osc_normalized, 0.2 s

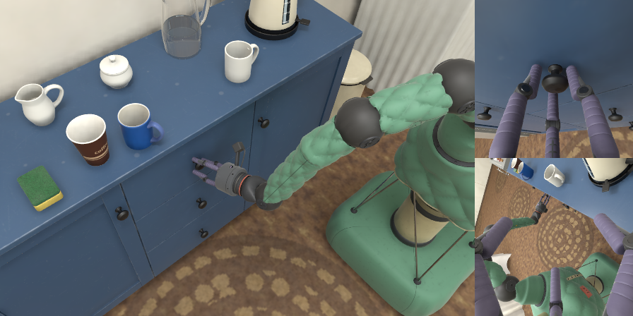R 461 -41 578, 25 81 -53, 85 -45 -28, 102. L 500 651 85, 94 24 -24, 17 -95 -28, 36. Camera -70 1036 1075, 43 -40 -81, -65 -76 4

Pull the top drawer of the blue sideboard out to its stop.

[0.000, 0.000, 0.000, 0.000, 0.000, 0.000, -1.00, -0.045, 0.000, 0.004, 0.000, 0.000, 0.000, 1.00]
